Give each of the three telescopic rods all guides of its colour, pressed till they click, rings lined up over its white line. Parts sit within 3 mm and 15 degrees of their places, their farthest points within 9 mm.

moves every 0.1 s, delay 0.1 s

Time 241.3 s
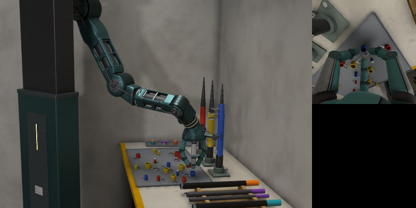C510 R535622623500600500410500455027t500478652i519511652m481511652e463549645

R500514501
R500518500t500502500i498499500m502499500
R500516500t500505500i496498500m503498500
R500510500
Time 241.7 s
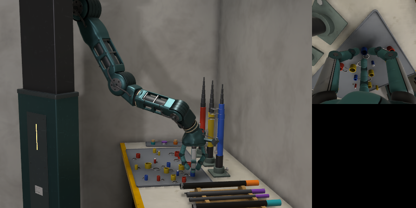C510 R535628623500600500410500455026t500478652i519511652m481511652e464548644

R500504500t500504500i496498500m504498500
Rt500502499i496498498m503498499
Rt500505498i492496497m507496497
Rt500501500i499499500m501500500
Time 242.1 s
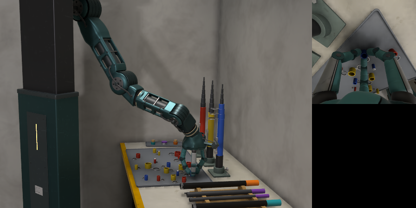C510 R535630623500600500410500455017t500483652i514508652m485509652e466547644

Rt500503499i496498498m504498498
R500495500t500506497i492495496m508495496
R500488500t500508496i489494494m510494494
R499476501500499498500m510494495
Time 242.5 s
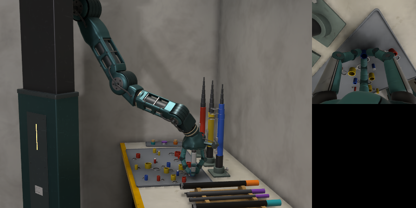C510 R535630623500600500411500455015t500484652i513508652m486508652e465547644

R497464502501497496500
R493453505502492493500m509495496
R491445508502488491500
R493438510502485491500
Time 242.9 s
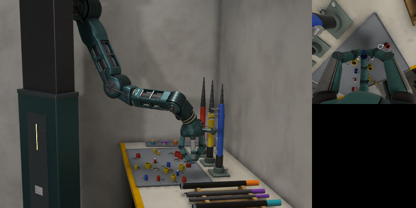C510 R534615624506600502413506450014t500485651i513507652m486508651e458552647

R498434511501483493500
R505433511501484496500
R512432509501486499500
R518433508500488502500
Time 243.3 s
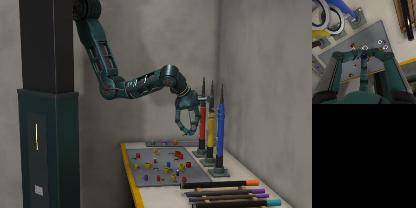C510 R533587629517598505428516432014t500485651i513507652m486508652e457552646

R523433507500490504500
R526435506499493505500
R529438506499494506500
R532443505499495506500
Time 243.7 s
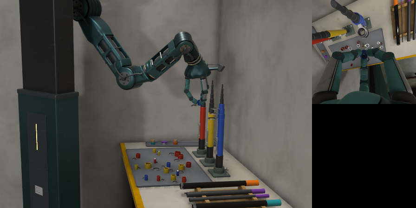C510 R542558632511599507438512422014t500485651i513507652m486508652e475539640

R535450503498497506500
R535467501496498505500
R532483500495499504500
R520498500
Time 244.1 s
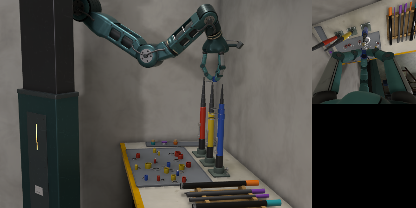C510 R557538633502600504442504419014t500485651i513507652m486508652e494517637

R509506500498500500500
R502507499
R500504499
hold
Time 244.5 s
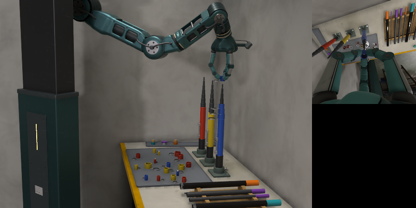C510 R562538633499600500442500418014t500485651i513507652m486508652e498512639

R500501500
hold
hold
R500504500t500506498i492495496m508495496
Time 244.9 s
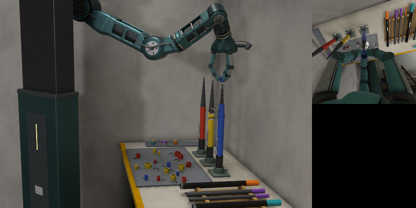C510 R562539633500600500442500418014t500485651i513507652m486508652e497512639

R500509500t500504498i494496497m506496497
R500518500t500503499i495497498m504497498
R500525500t500502499i496498498m503497498
R500529500i497498499m502498499
